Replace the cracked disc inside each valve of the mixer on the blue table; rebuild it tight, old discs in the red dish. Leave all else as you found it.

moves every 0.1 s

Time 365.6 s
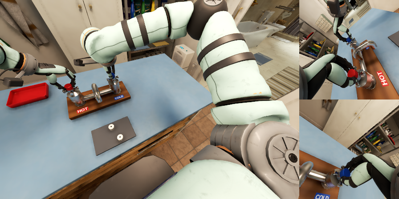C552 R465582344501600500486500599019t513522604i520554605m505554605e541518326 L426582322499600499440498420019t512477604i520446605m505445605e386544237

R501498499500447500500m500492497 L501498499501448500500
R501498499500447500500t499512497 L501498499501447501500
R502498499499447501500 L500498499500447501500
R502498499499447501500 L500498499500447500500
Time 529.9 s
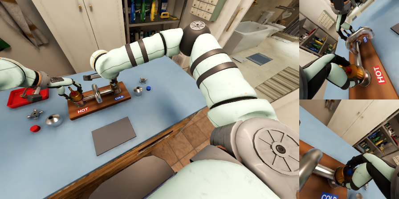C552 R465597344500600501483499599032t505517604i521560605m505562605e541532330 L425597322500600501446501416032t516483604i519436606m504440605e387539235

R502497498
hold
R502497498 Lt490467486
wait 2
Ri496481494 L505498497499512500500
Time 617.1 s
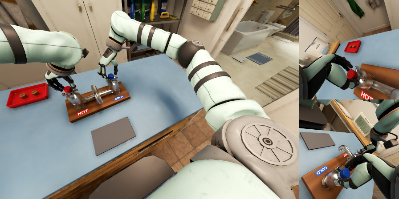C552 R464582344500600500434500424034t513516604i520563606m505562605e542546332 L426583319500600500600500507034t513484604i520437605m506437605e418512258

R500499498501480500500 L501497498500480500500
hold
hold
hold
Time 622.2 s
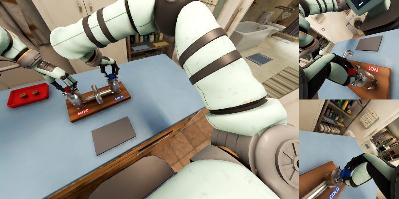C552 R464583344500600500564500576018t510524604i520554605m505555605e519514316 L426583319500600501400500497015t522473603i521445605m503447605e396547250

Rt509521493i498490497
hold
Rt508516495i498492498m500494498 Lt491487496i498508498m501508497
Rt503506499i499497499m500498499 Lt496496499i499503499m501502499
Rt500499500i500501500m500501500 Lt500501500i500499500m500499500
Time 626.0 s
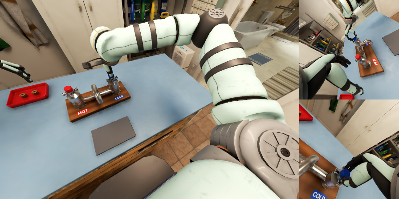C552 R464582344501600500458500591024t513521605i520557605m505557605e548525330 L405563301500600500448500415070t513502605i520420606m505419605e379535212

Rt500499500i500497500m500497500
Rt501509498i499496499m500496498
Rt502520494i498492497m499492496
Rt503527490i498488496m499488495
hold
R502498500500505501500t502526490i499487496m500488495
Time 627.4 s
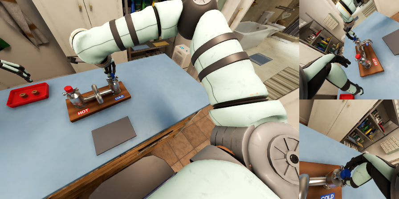C552 R465582344500600500512500599017t507524604i521553605m506555605e535518324 L405563301500600500448500415070t513502605i520420606m505419605e380535212

Rt512525490m498486494
hold
R502498500t506513496i498494498m499493497
Rt499500500i500499500m501500500
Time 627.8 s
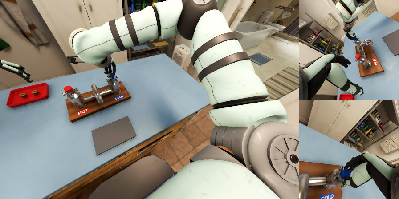C552 R465582344500600500512500599017t508524604i521553605m505555605e534518324 L405563301500600500448500415070t513502605i520420606m505419605e379535212

Rt499499500i500501500m502501500
Rt500499500i500502500m501502500
R502498499500499500500t500499500i500502500m501502500
Rt500498500i500503500m500503500
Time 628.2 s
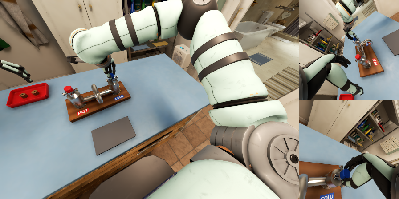C552 R464582344500600500512500599023t507521604i522555605m507557605e534518325 L405563301500600500448500415070t513502605i520420606m505419605e379535212

Rt503492500i500509500m500508500
Rt504487500i499515500m499513500
R501494499t504484500i499517500m499516500
R501484499500501500500t503483500i499517500m499517500
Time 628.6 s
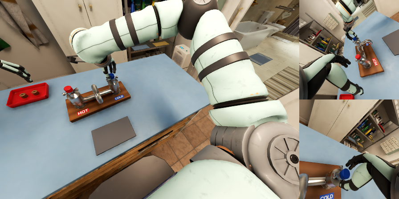C552 R464581344500600500511500599047t510510604i521569605m506570605e534517324 L405563301500600500448500415070t513502605i520420606m505419605e379535212

R509477501500499500500m499511500
R522473505500493500500i499506500
R534474508500488500500
R544477510500485500500
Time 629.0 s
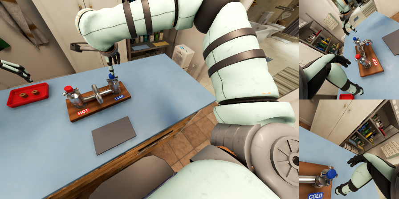C552 R473571346500600500502500600070t512498604i520580605m505580605e547513325 L405563301500600500448500415070t513502605i520420606m505419605e379535213

R545480510500484500500
R540483509500486500500
R530486507500489499500
R519491504500493499500
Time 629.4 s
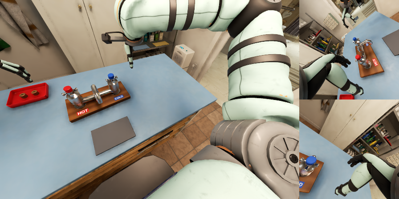C552 R488565350500600500482500598070t512498604i520580605m505580605e569515324 L405563301500600500448500415070t513502605i520420606m505419605e378535212

R510495502500496500500
R504497500
hold
hold
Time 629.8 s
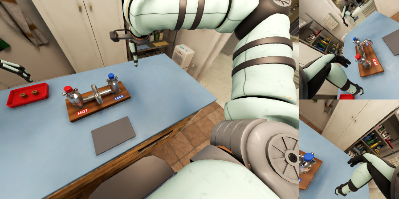C552 R492563351500600500477500597070t512498604i520580605m505580605e573515324 L405563301500600500448500415070t513502605i520420606m505419605e379535213

L501498499
hold
hold
hold
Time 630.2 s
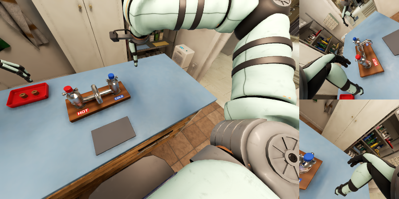C552 R492563351500600500477500597070t512498604i520580605m505580605e573515324 L405563301500600500448500415070t513502605i520420606m505419605e379535213

hold
hold
hold
hold
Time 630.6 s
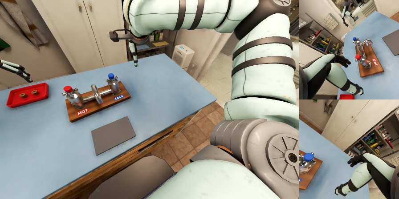C552 R492563351500600500477500597070t512498604i520580605m505580605e573515324 L405563301500600500448500415070t513502605i520420606m505419605e379535213

done
